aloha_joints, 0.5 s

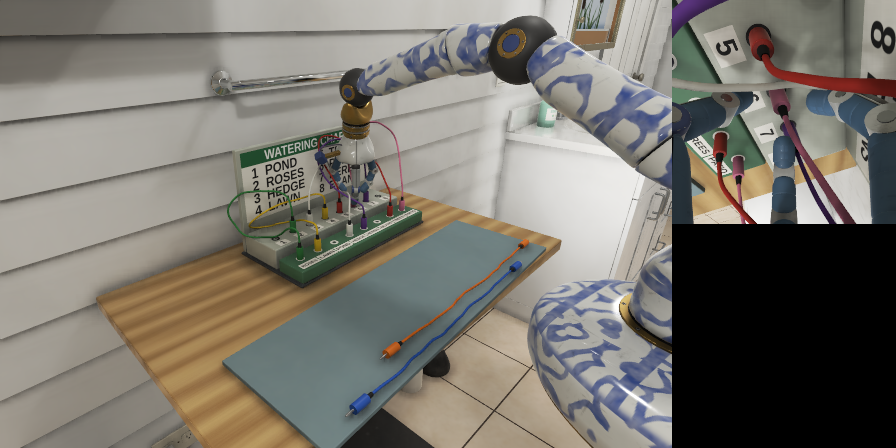R joints -1 56 19 55 -27 62 54, 717 66 96, 20 -12 -97, 82 -53 23, 43, tips 0 -33 147, 23 13 147, -24 14 147. Torso joints 516. Base. Camera -53 631 446, 76 -50 -42, -56 -83 -1
[-0.009, 0.982, 0.324, 0.964, -0.478, 1.076, 0.938, 0.30, 0.000, -0.033, 0.147, 0.023, 0.013, 0.147, -0.024, 0.014, 0.147, 0.516, 0.000, 0.000, 0.000]

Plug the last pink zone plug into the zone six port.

[-0.014, 0.851, 0.334, 0.995, -0.443, 1.176, 0.929, 0.29, 0.000, -0.028, 0.147, 0.024, 0.014, 0.147, -0.025, 0.014, 0.147, 0.516, 0.000, 0.000, 0.000]
